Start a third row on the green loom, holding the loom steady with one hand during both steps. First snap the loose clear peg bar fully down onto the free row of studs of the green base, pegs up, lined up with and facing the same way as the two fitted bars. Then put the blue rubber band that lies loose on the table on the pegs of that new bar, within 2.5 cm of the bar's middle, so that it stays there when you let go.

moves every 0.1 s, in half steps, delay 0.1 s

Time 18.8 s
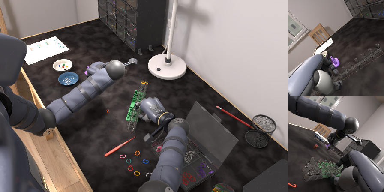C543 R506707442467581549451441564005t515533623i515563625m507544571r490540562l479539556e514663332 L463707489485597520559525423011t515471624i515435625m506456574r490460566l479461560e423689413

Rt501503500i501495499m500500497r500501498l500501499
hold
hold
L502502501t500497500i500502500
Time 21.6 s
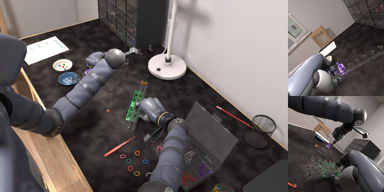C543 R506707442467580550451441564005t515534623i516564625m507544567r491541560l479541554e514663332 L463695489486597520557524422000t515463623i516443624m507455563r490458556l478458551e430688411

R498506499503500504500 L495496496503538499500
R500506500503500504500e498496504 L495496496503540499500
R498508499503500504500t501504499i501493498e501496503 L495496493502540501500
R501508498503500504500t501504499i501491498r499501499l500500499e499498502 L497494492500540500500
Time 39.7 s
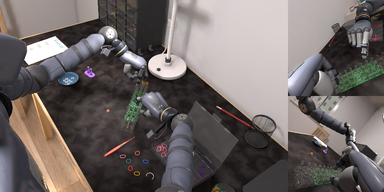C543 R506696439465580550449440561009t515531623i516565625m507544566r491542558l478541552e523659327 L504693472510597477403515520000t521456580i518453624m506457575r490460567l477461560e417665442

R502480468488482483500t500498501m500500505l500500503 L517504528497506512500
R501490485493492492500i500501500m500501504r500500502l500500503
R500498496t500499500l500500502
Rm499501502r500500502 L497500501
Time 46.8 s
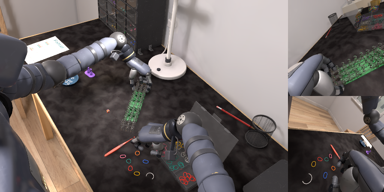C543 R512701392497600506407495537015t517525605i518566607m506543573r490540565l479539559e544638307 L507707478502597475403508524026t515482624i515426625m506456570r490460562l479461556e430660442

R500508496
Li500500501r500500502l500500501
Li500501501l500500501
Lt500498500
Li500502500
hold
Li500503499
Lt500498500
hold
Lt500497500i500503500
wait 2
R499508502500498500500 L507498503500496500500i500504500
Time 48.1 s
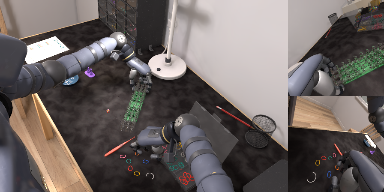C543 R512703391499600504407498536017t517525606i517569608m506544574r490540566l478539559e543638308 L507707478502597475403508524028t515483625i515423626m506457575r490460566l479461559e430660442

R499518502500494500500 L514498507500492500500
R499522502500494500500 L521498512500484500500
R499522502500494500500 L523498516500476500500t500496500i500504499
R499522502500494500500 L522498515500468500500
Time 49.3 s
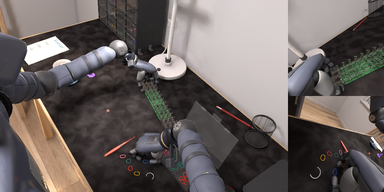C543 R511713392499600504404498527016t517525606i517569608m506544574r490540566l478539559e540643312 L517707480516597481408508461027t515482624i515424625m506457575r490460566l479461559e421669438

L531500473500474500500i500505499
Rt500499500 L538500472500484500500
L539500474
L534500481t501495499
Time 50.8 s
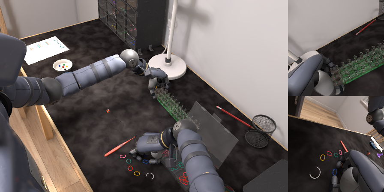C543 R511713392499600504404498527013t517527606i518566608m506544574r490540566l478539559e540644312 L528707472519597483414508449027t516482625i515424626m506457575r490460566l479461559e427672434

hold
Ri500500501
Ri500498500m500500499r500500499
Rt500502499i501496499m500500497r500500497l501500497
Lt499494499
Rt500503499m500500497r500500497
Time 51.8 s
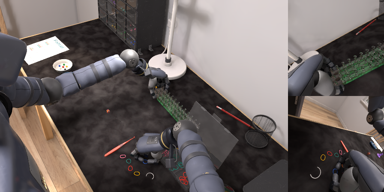C543 R511713392499600504404498527005t518532605i519560607m507544569r490540561l479539555e540644312 L528707472519597483415508449027t515482625i515424625m506457575r490460566l479461559e427672434

R501502498m500500502 Lt499494499
R501498498m500500502r499500502l500500502
R501494498m500500502 Li500507500
R500488500
R500482500r500500501
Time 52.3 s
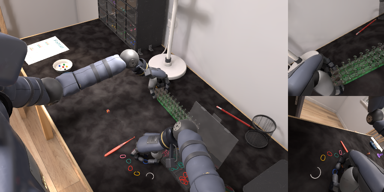C543 R511712392499600504404498527006t518531606i519560607m507543571r490541563l478539557e540644312 L528707472518597483415507449027t515482624i515424626m506457575r490460566l479461559e427672434

R500476500 Li501507499
R500466500m500500501l501500501 Lt500494499
R500458500
R500470500
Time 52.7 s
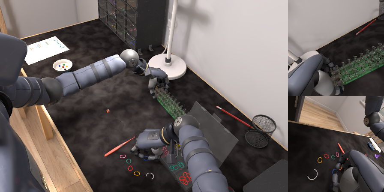C543 R511706392499600504404498527006t518531606i519560607m507543572r490541564l479539558e541641311 L528707473519597483415508449027t515482624i515424626m506457575r490460566l479461559e427672434

R500488500
hold
hold
R496490522502516501500e501488507 Lt501493499
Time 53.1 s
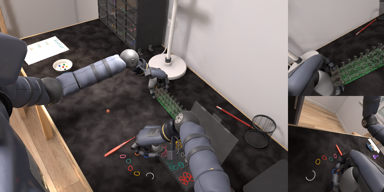C543 R511703392499600504404498527006t518531606i519560607m507543572r490541564l479539558e542639311 L528707472519597483415508449027t515482624i515425626m506457575r490460566l479461559e427672434

R492478545504532502500
R495474556504538502500
R504478555504538502500
R512480557504538502500
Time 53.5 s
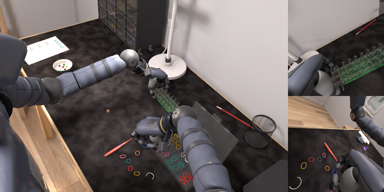C543 R511700401499600506412496548006t518531606i519560607m507543573r490541564l479539558e542637313 L528707473519597483415508449027t515482624i515424626m506457575r490460566l479461559e427673434

R515482556504538502500
R520484556504540502500
R522486555504538502500e493480519
R526488552504538502500 Li501507498
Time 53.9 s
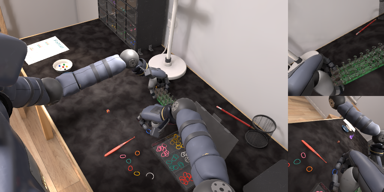C543 R514696414499600508430494571006t518531606i519560607m507543573r490541564l479539558e540635317 L528707473519597483415508449027t515482624i515424626m506457575r490460566l479461559e427673434

R528490553504538502500
R528490553504538502500 Lt500493499
R530492552504538502500
R531494551504538502500
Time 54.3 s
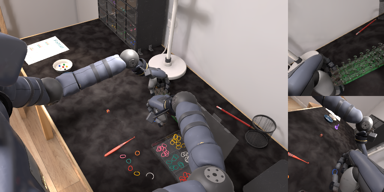C543 R521693427500599510455491589006t518531606i519560607m507543573r490541564l479539558e537631324 L528707472518597483415507449027t515482624i515425625m506457575r490460566l479461559e427672434

R531496551504538502500e481480535
R533498551502538501500 Li500507500
R534498550502540501500
R534502550504540502500e470512534
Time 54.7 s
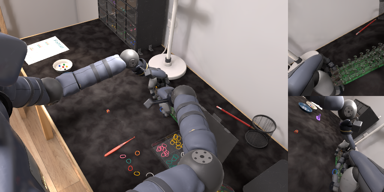C543 R528693436501599511479489597006t518531606i519560607m507543573r490541564l479539558e534628330 L528707472518597483414507449027t515482624i515424625m506457575r490460566l479461559e427672434

R536506550504538500500e464528534
R536516546504538502500e457534539
R533520542504538502500e451532541
R522526528502538501500e458532527
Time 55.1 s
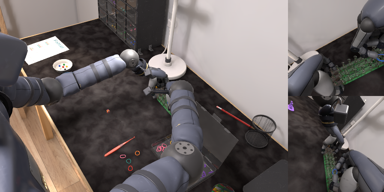C543 R535695447503599513507487599006t518531606i519560607m507543573r490541564l479539558e526632338 L528707473518597483414508449027t515482624i515424625m506457575r490460566l479461559e427672434

R510526516502536501500e471526515
R505516507503524499500e486516506
hold
hold
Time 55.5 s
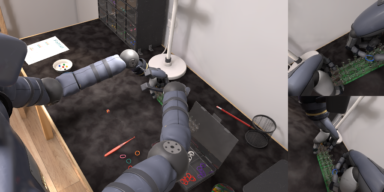C543 R538699450506599514528485595006t518531606i519560607m507543573r490541564l479539558e519637343 L528707472519597483414508449027t515482624i515424625m506457575r490460566l479461559e427673434

hold
R501508498505500498500
R499516497511500496500
R497518496508500497500e507522486 Lt501493500
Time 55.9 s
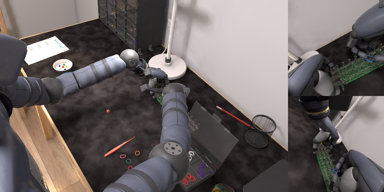C543 R538700450507598516528483594006t518531606i519560607m507543573r490541564l479539558e520638342 L528707473519597483414508449027t515482624i515424625m506457575r490460566l479461559e427673434

R499516497e497522492 Li501508499
R500514500
R500512500
R500510500
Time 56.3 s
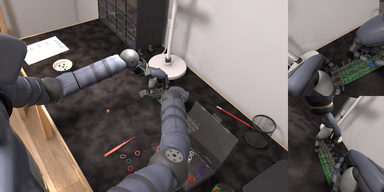C543 R538703450508598519527480594006t518531606i519560607m507543573r490541564l479539558e520642340 L528707473518597483414507449027t515482625i515424626m506457575r490460566l479461559e427672434

R501510498 Lt500492499
hold
hold
hold
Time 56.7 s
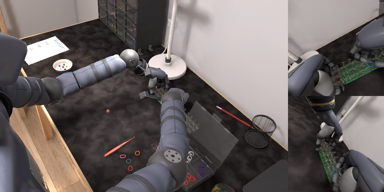C543 R538705450508598519528480594006t518531606i519560607m507543573r490541564l479539558e519643341 L528707473518597483414507449026t515482625i515424626m506457575r490460566l479461559e427672434

R500500500
Rt500499500i499503500m500500501r500499501 Lt500492498
Rt500498500i499505500l500500501
Ri499505500m500500502r500500502
Rt500498501r500500501
Ri500502501
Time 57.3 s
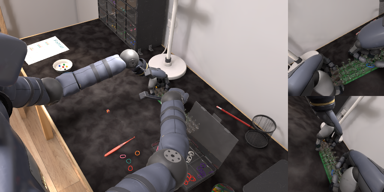C543 R538705450508598519528480594009t518529606i518564607m507543574r490540566l479539559e519643341 L528707472518597483414507449026t515482624i515424626m506457575r490460566l479461559e427672434

Ri500502501
R500498500 Li500508498
R498496499 Lt501493499
R498492499
R501486498 Li501508499
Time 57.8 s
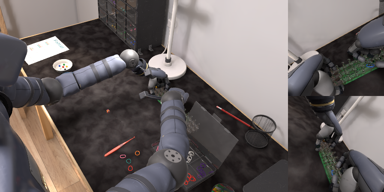C543 R538705450508598519527480594012t518528607i518566608m507543575r490540566l479539559e519643340 L528707472519597483415508449026t515482624i515425625m506457575r490460566l479461559e427673434

R501478498
R497466488505500498500i500499500
R492452465509500495500
R491448440512502493500t499496500i499504500
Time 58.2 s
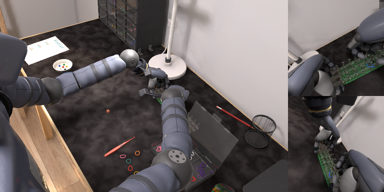C543 R537700449508598520527479594012t518528607i518566608m507543575r490540566l479539559e523641338 L528707473518597483414507449027t515482624i515425625m506457575r490460566l479461559e427673434

R488454423515502492500t499496500
R485462411515502492500 Lt500492500
R483470405515502492500e550518397 Li501508500
R482474405517500493500
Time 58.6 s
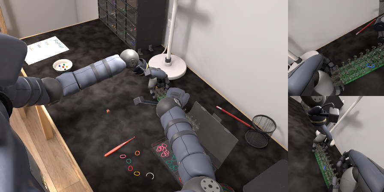C543 R535690434515594530527467591017t517524607i517570608m507543575r490540566l479539559e537641319 L528707472518597483414507449027t515482624i515425625m506457575r490460566l479461559e427672434

R482478403517500493500
R482482403515502492500
R482484403515502492500 Lt500492499
R482486403515502492500e505522402
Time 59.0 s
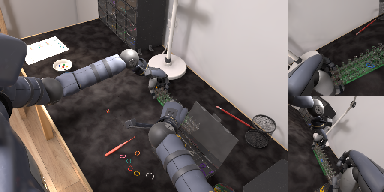C543 R532684414521589541526454585018t517524607i517570608m507543575r490540566l479539559e544647297 L528707472518597483414507449026t515482625i515424626m506457575r490460566l479461559e427673434

R482488403513502491500
R484490408513502491500 Lt500492498i500508498
R488492423515502492500
R491496445515502492500
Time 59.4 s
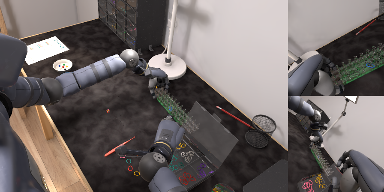C543 R528681394527582550523443579018t517524607i517570608m507543575r490540566l479539559e543652276 L528707472518597483414507449026t515482625i515424626m506457575r490460566l479461559e427673434

R493500472 L500500500i501508499
hold
hold
hold
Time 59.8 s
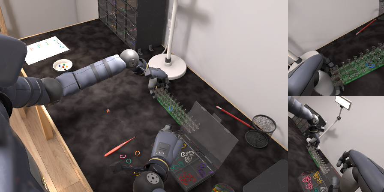C543 R527680386531577556522437575018t517524607i517570608m507543575r490540566l479539559e541655267 L528707472518597483414507449026t515482624i515424625m506457575r490460566l479461559e427673434

L514498489
L528498478500502500500t501493499
L546498464500506500500i501509499
L558498457500510500500
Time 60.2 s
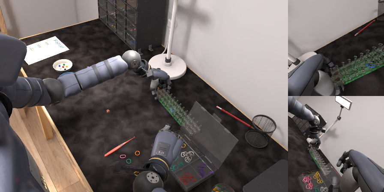C543 R527680387531577555522438575018t517524607i517570608m507543575r490540566l479539559e541655268 L531707470518597483414507449026t515482624i515424625m506457575r490460566l479461559e429673433

L565498452500512500500
L566498450501512498500
L563498448501512498500
L559500446500512500500
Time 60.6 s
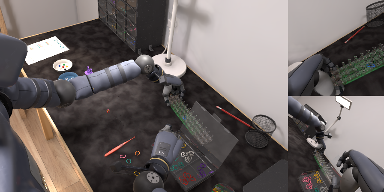C543 R527680387531577555522438575018t517524607i517570608m507543575r490540566l479539559e541655268 L544707460517597482410508456027t515482624i515425625m506457575r490460566l479461559e440671429

L554498448500512500500t501492499
L547498454500510500500
L535500464
L522500473500504500500
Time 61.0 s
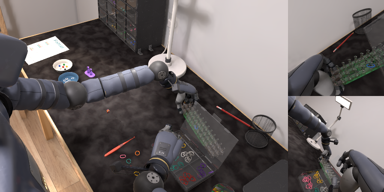C543 R527680387531577555522438575018t517524607i517570608m507543575r490540566l479539559e541655268 L555707449515597480407507464027t515482624i515425625m506457575r490460566l479461559e450668424

L510500485i500508499
Lt500491500
L500500500
hold
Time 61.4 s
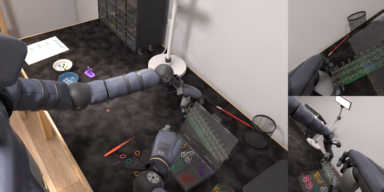C543 R527680387531577555522438575018t517524607i517570608m507543575r490540566l479539559e541655268 L558707445515597480406507466027t515482625i515425625m506457575r490460566l479461559e453667423

Li501508499
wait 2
Lt501493498i501507499
Lt501501499i501499500
Lt501502499i501497500
Lt500503500i500496500
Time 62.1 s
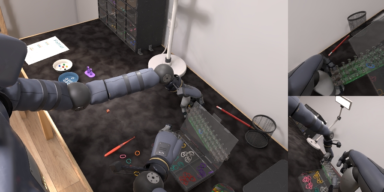C543 R527680387531577555522438575018t517524607i517570608m507543575r490540566l479539559e541655268 L558707446515597480406507466027t515482624i515424625m506457575r490460566l479461559e453667423

Lt500504500i500496500
Lt500505500i500496500
Lt500505500i500496500
hold
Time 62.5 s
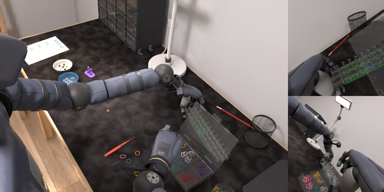C543 R527680387531577555522438575018t517524607i517570608m507543575r490540566l479539559e541655268 L558707446515597480406507466034t515487624i516419625m506457575r490460566l479461559e453667423

hold
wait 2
L500492500
L500482500
L500464500
